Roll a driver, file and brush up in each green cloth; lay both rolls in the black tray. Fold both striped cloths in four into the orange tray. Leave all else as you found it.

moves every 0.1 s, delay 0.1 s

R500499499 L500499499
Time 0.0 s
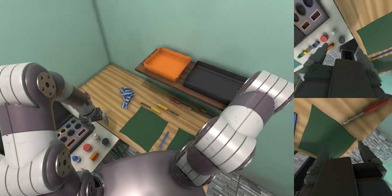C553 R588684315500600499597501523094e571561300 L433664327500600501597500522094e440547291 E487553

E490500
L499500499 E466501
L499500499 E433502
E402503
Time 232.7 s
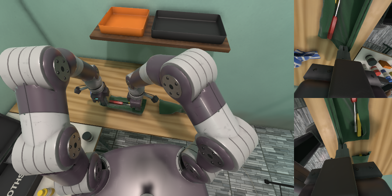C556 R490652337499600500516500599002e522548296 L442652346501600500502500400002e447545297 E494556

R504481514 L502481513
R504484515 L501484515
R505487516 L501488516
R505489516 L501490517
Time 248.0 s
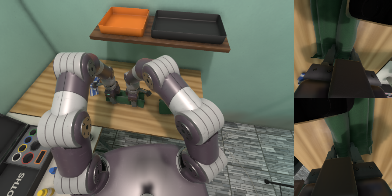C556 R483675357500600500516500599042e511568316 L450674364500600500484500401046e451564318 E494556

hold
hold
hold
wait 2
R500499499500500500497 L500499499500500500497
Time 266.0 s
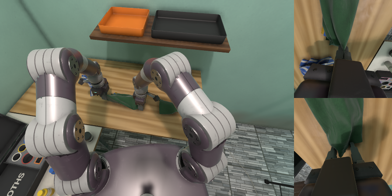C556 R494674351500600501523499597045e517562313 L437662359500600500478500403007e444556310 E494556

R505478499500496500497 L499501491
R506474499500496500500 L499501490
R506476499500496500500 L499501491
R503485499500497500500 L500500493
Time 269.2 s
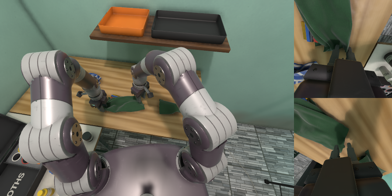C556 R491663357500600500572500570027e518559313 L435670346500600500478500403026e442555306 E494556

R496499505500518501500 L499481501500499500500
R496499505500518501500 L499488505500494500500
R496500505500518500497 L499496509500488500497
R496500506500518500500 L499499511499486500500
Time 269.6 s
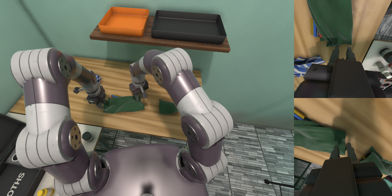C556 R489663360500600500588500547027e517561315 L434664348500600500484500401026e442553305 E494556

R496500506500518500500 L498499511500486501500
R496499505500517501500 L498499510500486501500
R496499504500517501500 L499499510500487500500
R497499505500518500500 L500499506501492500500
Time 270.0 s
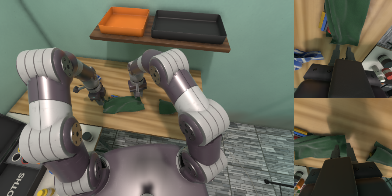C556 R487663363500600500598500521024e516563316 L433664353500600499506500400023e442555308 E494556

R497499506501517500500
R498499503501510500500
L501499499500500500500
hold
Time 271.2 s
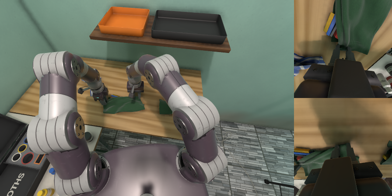C556 R485674366500600500600500501024e512571321 L434673358500600500507500400023e442562314 E494556

R501505499 L501506499
R501503499
hold
hold
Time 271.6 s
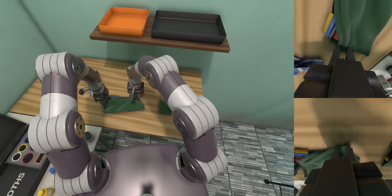C556 R484675367499600500600501501021e512572322 L434674358500600500507500400023e441563315 E494556

R501502499500500500497 L500501499500500500495
hold
hold
hold
R500502499500500500496 L501501499499500500496
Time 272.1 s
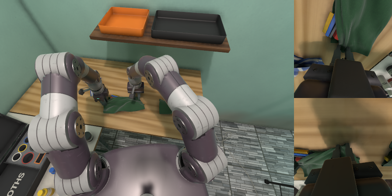C556 R484675367499600500600501501018e512572322 L434674358500600500507500400018e441563315 E494556

hold
L500501499500500500500
R501502499
R501502499500500500494 L500501499500500500494
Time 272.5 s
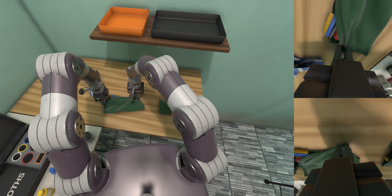C556 R484675367499600500600501501015e512572322 L434674358500600500507500400014e441563315 E494556

hold
R501502499500500500497
hold
R501502499500500500504
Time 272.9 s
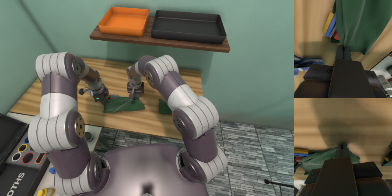C556 R484675367499600500600501501004e512572322 L434674358500600500507500400006e441563315 E494556

R501502499500500499497 L500501498500500500497
R501502499500500499497
hold
hold
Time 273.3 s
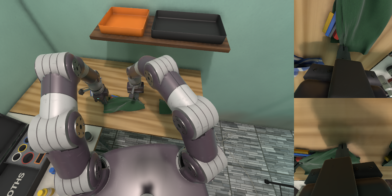C556 R484675367500600500600500501002e512572322 L434674358500600501507501400002e441563315 E494556

L500501498499500500497
R502502499500500500497
hold
hold
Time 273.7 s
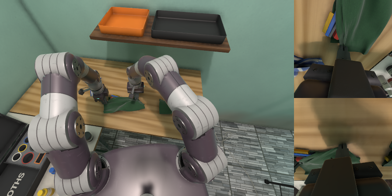C556 R484675367499600500600501501002e512572322 L434674358500600500507500400002e441563315 E494556

hold
hold
R502496497 L501495497
R502489495 L501489496
R502484495 L501485496
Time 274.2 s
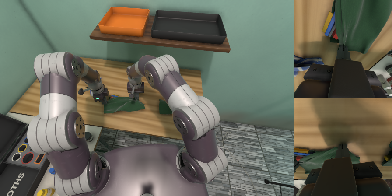C556 R485673366499600500600501501002e513570320 L434672357500600500507500400002e442561313 E494556

R502482494500498500500 L501484495
R502482490500493500500 L502483493
R502480486500488500500 L502482491
R502479483500486500500 L502482489
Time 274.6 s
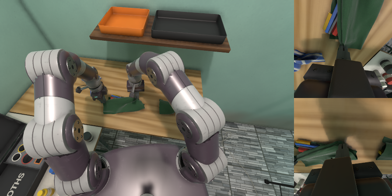C556 R485665362499600500599501511002e514563316 L434665354500600500507500400002e442556309 E494556

R501480482500485500500 L502482488
R501480483500485499500 L502482488
R502481483499485499500 L501482489500501500500
R501485482499485500500 L501486489500504500500
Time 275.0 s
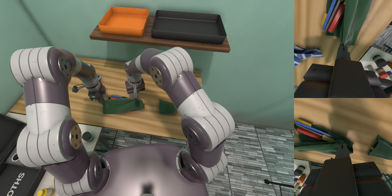C556 R486656355500600500594500534002e517556309 L435657350500600500506500400002e443550302 E494556

R500489481500485500500 L502491487500508500500
R500491480500485500500 L501493487500510500500
R500491480500485500500 L501493487500510500500
R500491480500485500500 L501493486499510500500
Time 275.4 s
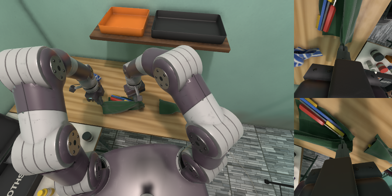C556 R485652346500600500584500555002e518551303 L435654344500600500492500400002e444546297 E494556

R501492482499486500500 L501493487499509500500
R501495489499491500500 L501495492500505500500
hold
R500500499
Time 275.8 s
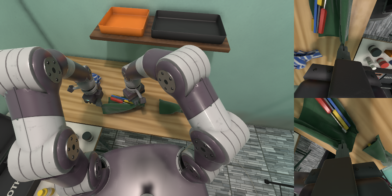C556 R485650342499600500575501566002e519549300 L435652341500600500484500401002e444545294 E494556

hold
hold
hold
hold
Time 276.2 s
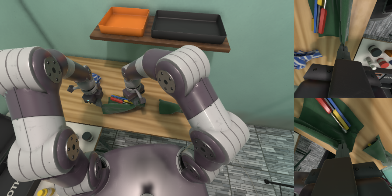C556 R485650342499600500576501565002e519549299 L435652341500600500484500401002e444545294 E494556

hold
R500503489500493500500 L500503491
R499506478500487500500 L500507482
R499507474501485500500 L500508478
R499507473500485500500 L500508478
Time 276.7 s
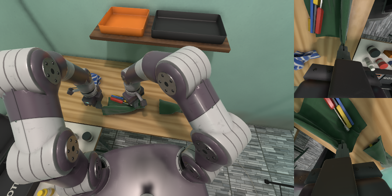C556 R485652336500600500567500575002e519548296 L435655336500600500484500401002e444544292 E494556

R499507474500485500500 L500509479
R499508475500486500500 L500509480
R499512477499488500500 L500510481
R499516480499491500500 L500512483
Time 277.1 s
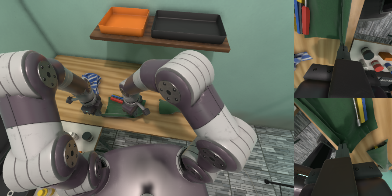C556 R484656325500600500549500587002e518548292 L435659328500600500484500401002e444544289 E494556

R500518481500492500500 L500514484
R500518481500492500500 L501514484
R500518481500493501500 L501514484
R500517482500493501500 L501514485
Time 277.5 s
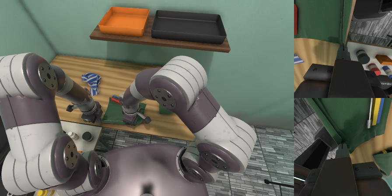C556 R484664316500600500537500593002e515550291 L435666321500600500484500401002e443546291 E494556

R500515486 L501511489
R501513490 L501509492
R501511493 L501509495
R501510493499500500510 L501508496500501500510
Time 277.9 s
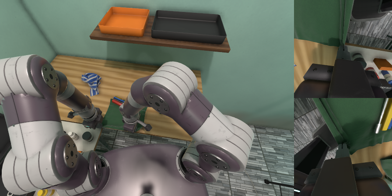C556 R484671311499600500533500594002e512553291 L435671316500600500484500401002e442549293 E494556

R500506495500500500508 L501504497500501500507
R501502497500500500516 L500501497500500500513
R501500498
hold
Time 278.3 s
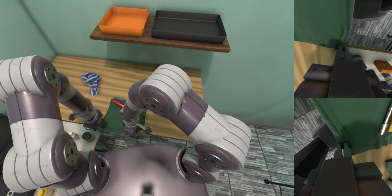C556 R484673309500600500533500594018e511554291 L435673315500600500484500401018e441549294 E494556

R500499499 L501499499
R500498499500500500504 L501498499500500500504
R501491498 L500491498
R501485498 L500485498
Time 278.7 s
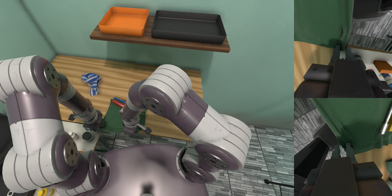C556 R484673309500600500533501594022e512553290 L435672315500600500484500401022e441548292 E494556

R500489498 L501488498
R500496499
hold
hold
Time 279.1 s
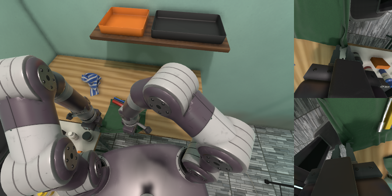C556 R484669309500600500533500594022e513552289 L435669314500600500484500401022e442546290 E494556

hold
R501499499
L501499500
hold
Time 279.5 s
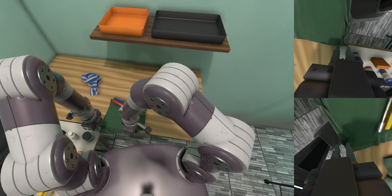C556 R484669309500600500533501594022e513551289 L435669314500600500484500401022e442546290 E494556

hold
hold
hold
hold
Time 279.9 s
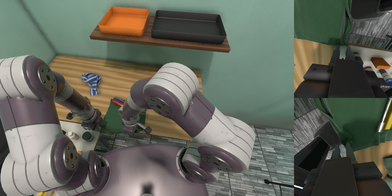C556 R484669309500600500533501594022e513551289 L435669315500600500484500401022e442546290 E494556

hold
R501492510500500500504 L503492510501500501504
R502484520501500500508 L506485521501500501508
R503481523 L508483524
R502483524500500500505 L507484525500500500507
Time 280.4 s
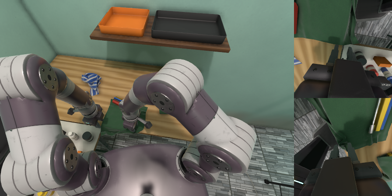C556 R484664316500600500533500594030e516549290 L437664322499600500484500401030e444545290 E494556

R501490527 L508490529500501500500
R501497530501500499506 L510497534500503500508
R501500532 L511500536500505500500
R501501532500500500505 L511501536500505499507
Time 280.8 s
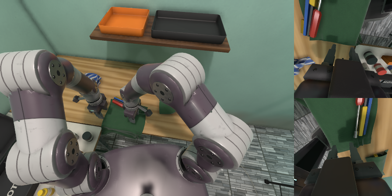C556 R484661329500600500533500594041e516551297 L441661336499600500480500402045e447547296 E494556

R501500531 L511500536501504499500
R501500530501500500505 L511500535501504500507
R500500530 L511500535501505500500
R501501531501500500505 L511500536501505500507
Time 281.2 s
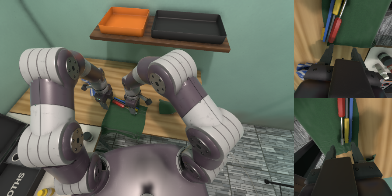C556 R484662343500600499533501594051e515555305 L446662353500600500473500404059e449553306 E494556

R501500532 L511500536501504500500
R501500528 L510500533501504500500
R500500517 L506500519
L502499505
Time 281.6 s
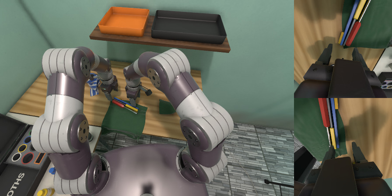C556 R484663354500600499533501594056e514559311 L449662365499600500468500405066e451558313 E494556

hold
L501499499500501500500
hold
hold
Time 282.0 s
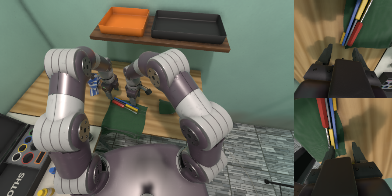C556 R484662354500600500533500594056e514559311 L450662366499600500467500406066e451559314 E494556

L500499499
hold
hold
hold
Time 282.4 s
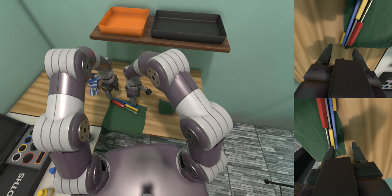C556 R484662354500600500533500594056e514559311 L450662366499600500467500406066e451559313 E494556

R510499496500498500492 L504500495500503500497
R519498492500496500500 L508501491500507499500
R522498489500496500492 L511501490501509499500
R522499489500496500500 L511501489500508500496
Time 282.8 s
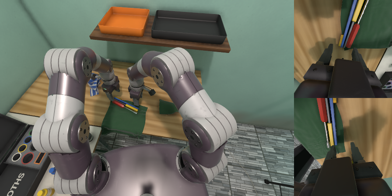C556 R491662352500600500528500596040e518556309 L452662363500600501459501409063e452557312 E494556

R522499490500495500492 L514503487500505500500
R521499492500496500500 L518504485
R513499494500498499491 L520505484
R504499497500499499500 L519505485
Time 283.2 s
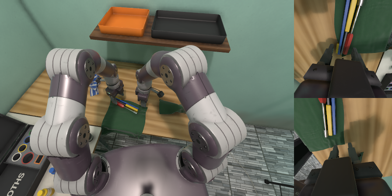C556 R498662348500600500523500597023e522553307 L459665357500600501455501411059e456556310 E494556

L511508490
L503511497
L500512499
L500512499
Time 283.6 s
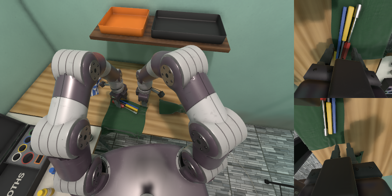C556 R498662348500600500523500597023e522553307 L462669355500600500455500411059e457558311 E494556

L501512499
L501511499
L500507499
hold
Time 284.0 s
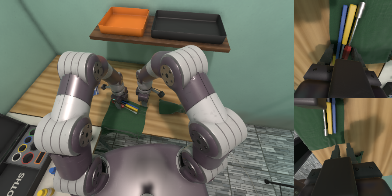C556 R498662348500600500523500597023e522553307 L463674355500600500455500411059e458561313 E494556

L500499500500500500497
L500499500500500500509
L500499499
hold
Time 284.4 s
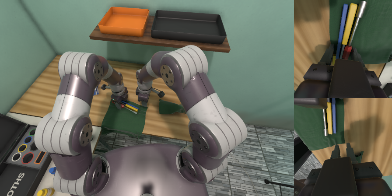C556 R498662348500600500523500597023e522553307 L462674355500600500455500411058e458561313 E494556

hold
hold
L500499499500500500492
hold
L500499499500500500496
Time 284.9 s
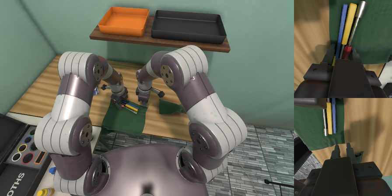C556 R498662348500600500523500597023e522553307 L462674355500600500455500411050e458561313 E494556

hold
hold
hold
L501499500500500500492
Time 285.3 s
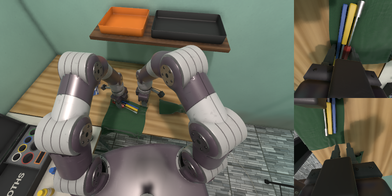C556 R498662348500600500523500597023e522553307 L462674355500600500455500411046e458561313 E494556

hold
L500499499500500500494
L500499499500500500495
hold
hold
hold
L500499499500500500506
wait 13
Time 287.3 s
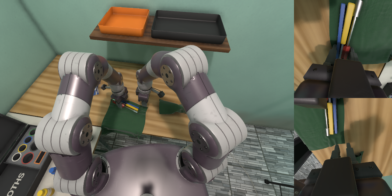C556 R498662348500600500523500597023e522553307 L462674355500600500455500411039e458561313 E494556

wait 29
L500499499501500500492
hold
hold
hold
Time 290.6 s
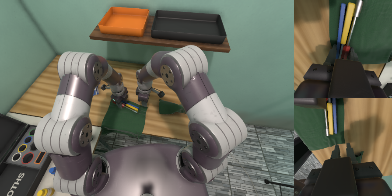C556 R498662348500600500523500597023e522553307 L462674355501600501455501411039e458561313 E494556

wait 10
L500498499
L500496499
L501495500
L501495500
L500495499
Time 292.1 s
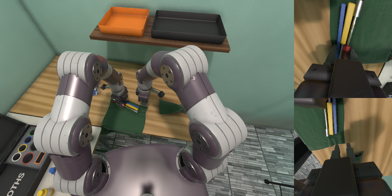C556 R498662348500600500523500597023e522553307 L463673355500600501455501411039e458560312 E494556

L500495499
hold
hold
hold
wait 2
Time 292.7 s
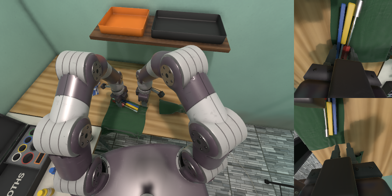C556 R498662348500600500523500597023e522553307 L462672355500600501455501411039e458559312 E494556

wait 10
R501499500 L500496495
R503499500 L500495490
R503499500 L501496486500497500500
R503499500 L502498482499493500500
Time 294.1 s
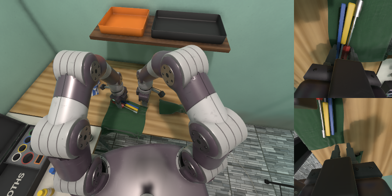C556 R499662349500600500523500597023e523553307 L463671351500600501457501410039e458557310 E494556

R503499500 L502499481499492500500
R502500500 L502500481500492500500
R502500500 L503499482500493500500
R503499500 L503499481500493500500
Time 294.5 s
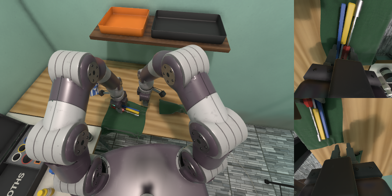C556 R500662349500600500523500597023e523553307 L464671343500600501468501405039e458555306 E494556

R502499500 L502500481500492500500
L502500483499493500500
L501502489499496500500
L501504496
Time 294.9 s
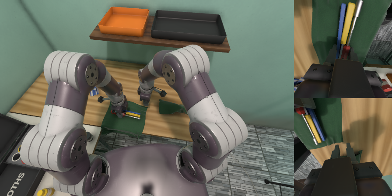C556 R501662349500600500523500597023e523553308 L464672337500600500477500403039e459553303 E494556

L500505499
L500505499500500500510
L500503499
hold
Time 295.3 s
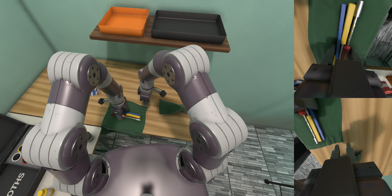C556 R501662349500600500523500597023e523553307 L464674337500600500477500403049e459555305 E494556

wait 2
L501499500500500500492
hold
L500499499500500500497
L500499499500500500503
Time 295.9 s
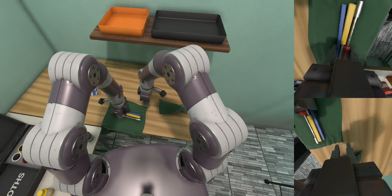C556 R501662349500600500523500597023e523553307 L464674337500600500477500403040e459555305 E494556

hold
hold
hold
L500499499501500500506
